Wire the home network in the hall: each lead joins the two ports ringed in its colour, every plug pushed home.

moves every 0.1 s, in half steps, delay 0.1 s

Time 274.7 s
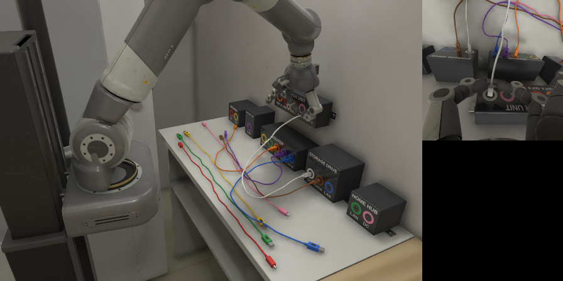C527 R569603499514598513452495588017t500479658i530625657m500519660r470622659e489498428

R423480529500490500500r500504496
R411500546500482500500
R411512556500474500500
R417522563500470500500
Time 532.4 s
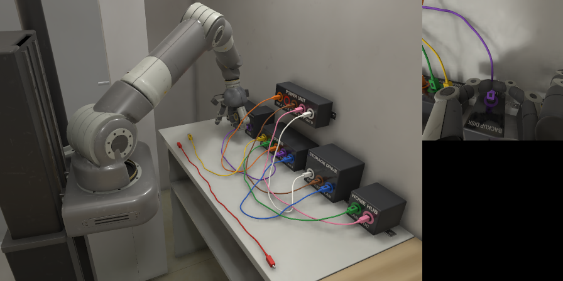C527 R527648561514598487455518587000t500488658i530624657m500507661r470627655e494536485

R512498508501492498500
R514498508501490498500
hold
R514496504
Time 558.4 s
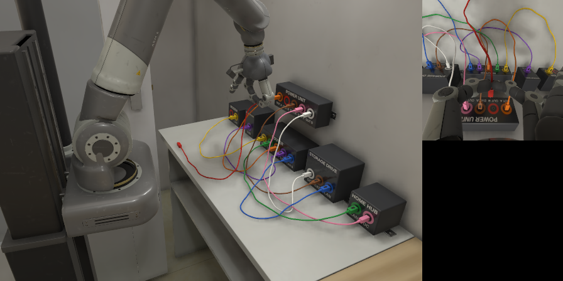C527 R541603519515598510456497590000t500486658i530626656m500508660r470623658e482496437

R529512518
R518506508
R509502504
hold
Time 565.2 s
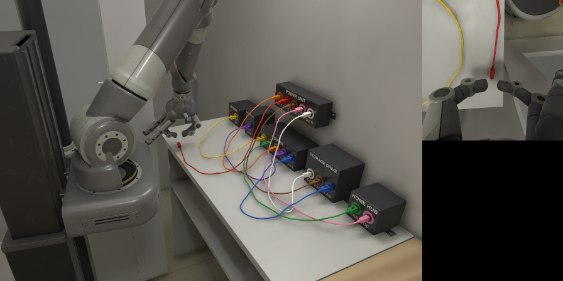C527 R469648541490598518405496471016t500479658i530625657m500519660r470623659e491511461

R501542483500504500500
R500532489
R502524495
R501512498
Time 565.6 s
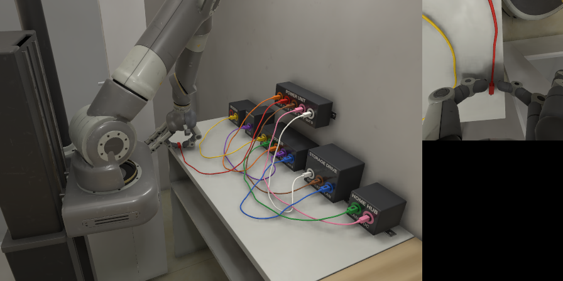C527 R469657538491598518404496473016t500479658i530625657m500519660r470623659e491514464

hold
hold
R500502500
R500504500t500499501
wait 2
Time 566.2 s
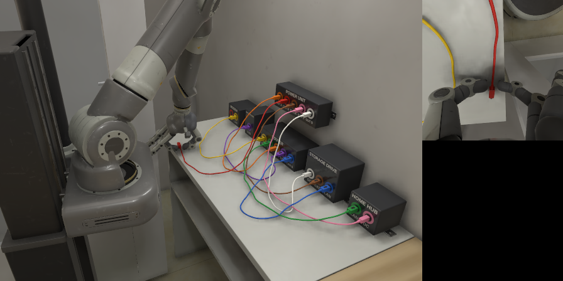C527 R469658538491598518404496473016t500479657i530625657m500519660r470623659e491514465

Rt500504501m500496500r500502498
hold
Rm500495500
Rt500503501m500495501
Rt500503501
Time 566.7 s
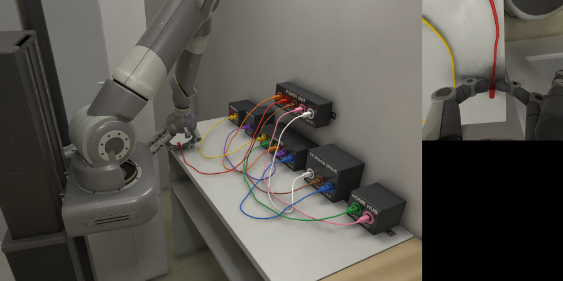C527 R469658538491598518404496473008t500483657i530625657m500514660r470622659e491514465

Rt500503501m500495500
Rt500503501m500495500
Rt500504501
Rm500498500
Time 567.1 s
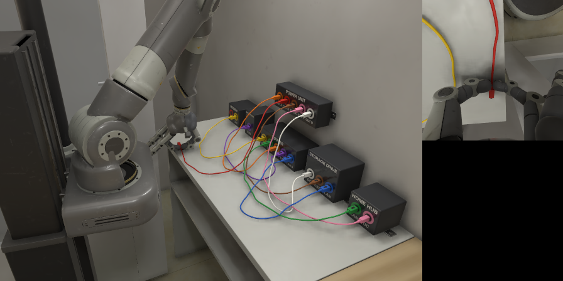C527 R469658538491598518404496473000t500486658i530625657m500509660r470622659e491514465

Rt500502499i500499501m500494497r500502498
Ri500498502r500501499
Ri500497503r500499500
Rt500502499
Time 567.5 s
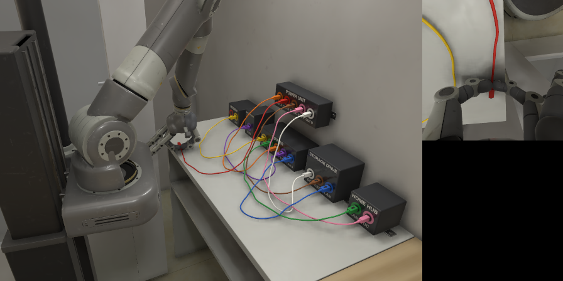C527 R469658538491598518404496473000t500487657i530624658m500509660r470621660e491514465

hold
hold
Ri500504496r500507494
Rr500507494
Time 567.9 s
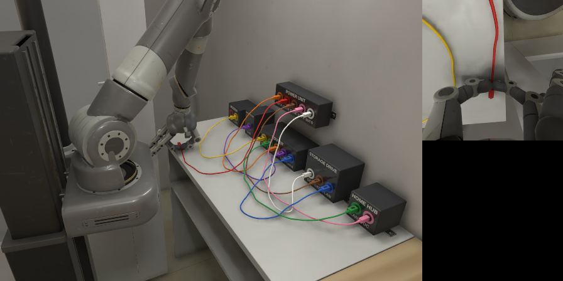C527 R469658538491598518404496473000t500487657i530623659m500509660r470616664e491514465

hold
Rr500507494
hold
Rr500506494
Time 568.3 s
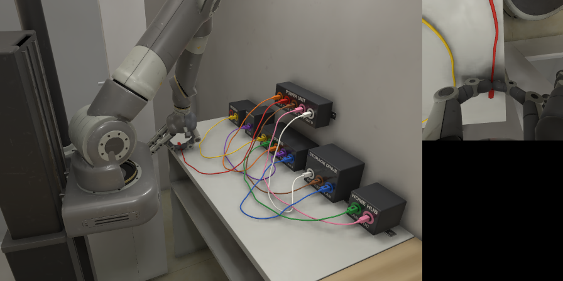C527 R469658538491598518404496473000t500487657i530626656m500509660r470623659e491514465

hold
hold
hold
R504482502
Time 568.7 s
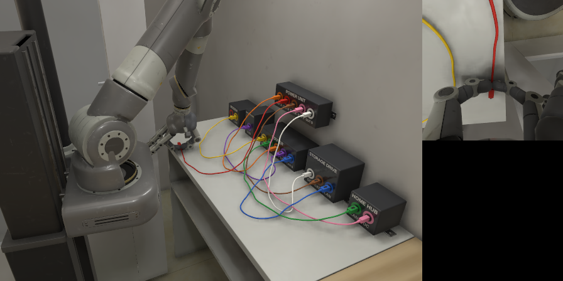C527 R469658538491598518404496473000t500487657i530626655m500509660r470621660e491514465

R512460508
R529450519r500507494
R545452531499502502500
R557462543500518500500
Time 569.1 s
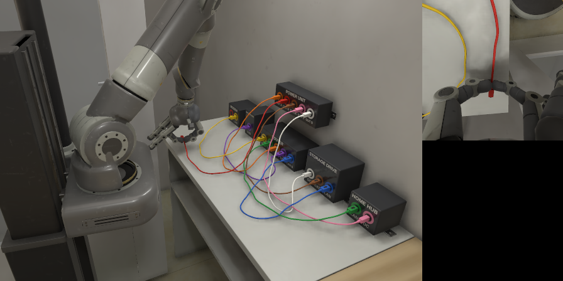C527 R475648542491598518404496474000t500487658i530626655m500508660r470624657e494512459

R558474550502536501500r500503497
R549484557503548499500
R543490561503554499500
R528492565503556499500
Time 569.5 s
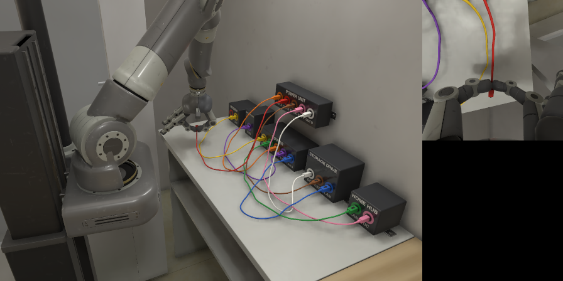C527 R487644555497598521400495507000t500487658i530626655m500508660r470625657e492513464

R516496566503558497500
R508500565503558497500
R503500565503558497500
R504500568502558496500
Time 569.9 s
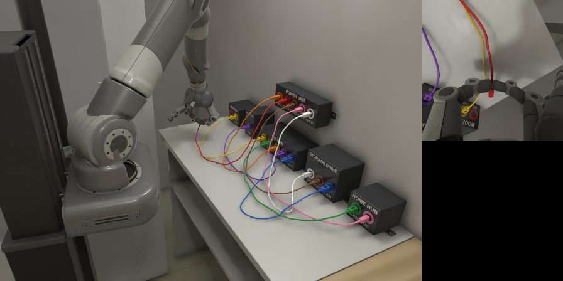C527 R490643569508597522414496550000t500486658i530626655m500508660r470625657e482516476

R504502570502556496500
R511506573502556495500
R523508572502554495500
R536514562502544496500
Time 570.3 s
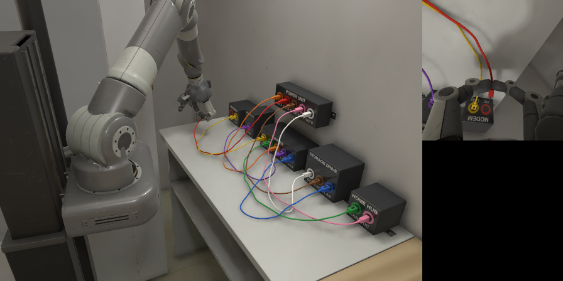C527 R493645585519597517443497582000t500486658i530626655m500508660r470625657e473525490

R547518547501532498500
R543514531503518499500
R529510518
R516504507
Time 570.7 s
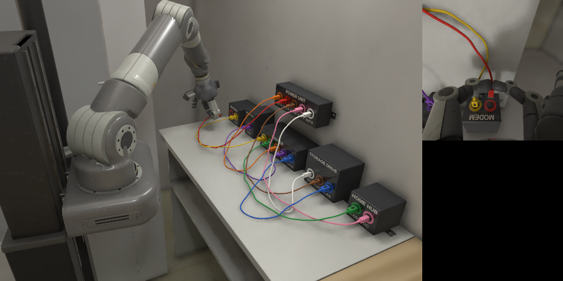C527 R501648593521597514457497590000t500486658i530626655m500508660r470625657e473535497

R509502504
hold
R503500499501500498500
hold
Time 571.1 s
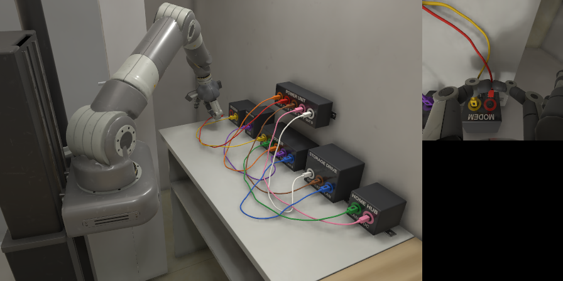C527 R503648594522596514457497590000t500486658i530626655m500508660r470625657e474536497

hold
R498500499
hold
R502500501
R516500507
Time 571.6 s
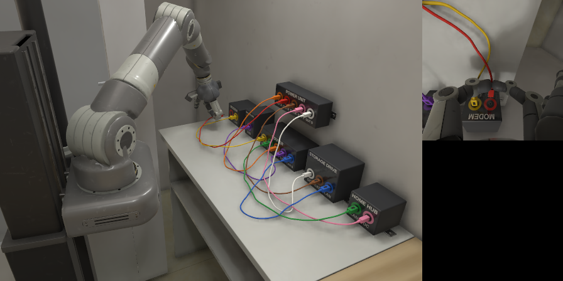C527 R503648594522596514457497590000t500486658i530626655m500508660r470625657e474536497

R529502513501502498500
R531502514
R526500512501500498500
R518500508
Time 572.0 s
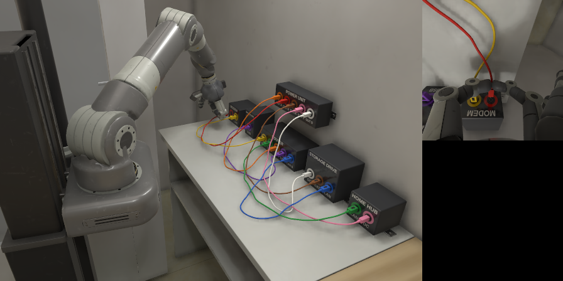C527 R509649596523596514457497590000t500486658i530626655m500508660r470625657e475540498

R513500506
R510498507
R511500505
R513500506
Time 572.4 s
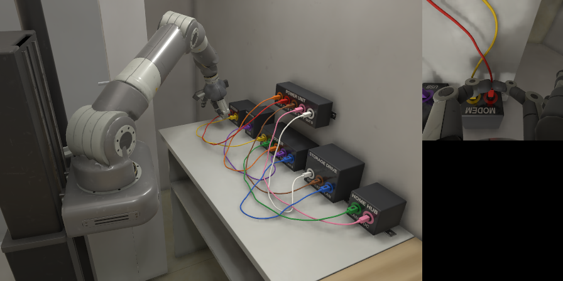C527 R511649598523596514457497590000t500486658i530626655m500508660r470625657e476542499

R517498506
R519498506
R521498507
R523496508
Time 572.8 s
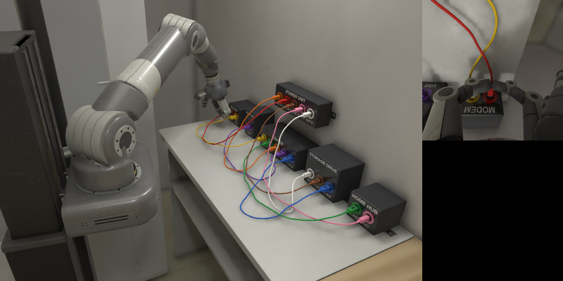C527 R512649599523596514457497590000t500486658i530626655m500508660r470625657e476544500

R525496507
R526496505
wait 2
R529496504
R532494506
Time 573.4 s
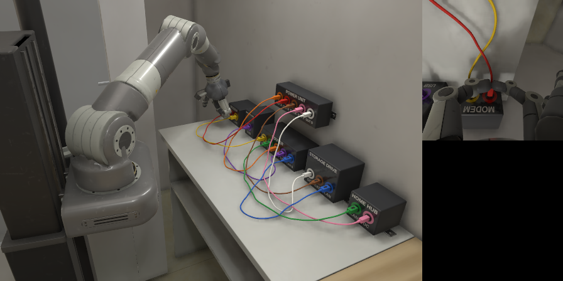C527 R512649599523596514458497591000t500486658i530626655m500508660r470625657e476545500

hold
R531496505
hold
R522498505
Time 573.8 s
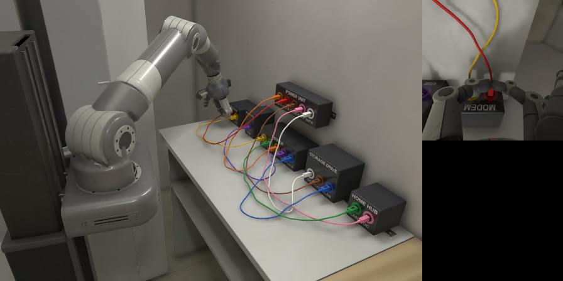C527 R513648599523596514458497591000t500486658i530626655m500508660r470625657e477545500

R524498504
R526498505
R529498504
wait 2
R514498498t500493500i500499501m500512500r500501499
R503498493t500492500m500514500
